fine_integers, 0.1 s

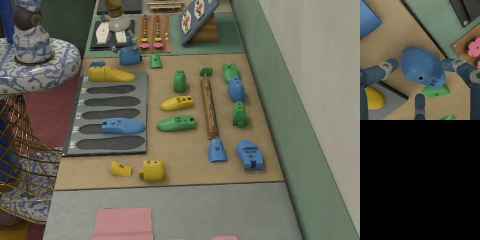R 417 74 75, 17 6 -98, 92 33 18, 73, tips 0 -45 146, 38 22 147, -38 22 146. Base. Camera 597 -1958 1078, 1 83 -56, 100 -3 -2
41718,7393,7467,17388,24759,2299,7289,0,-4469,14627,3839,2225,14670,-3839,2206,14647,0,0,0

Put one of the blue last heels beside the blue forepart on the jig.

41584,7156,4545,17416,24775,2343,7292,0,-4455,14627,3811,2197,14666,-3849,2271,14622,7,-2,0
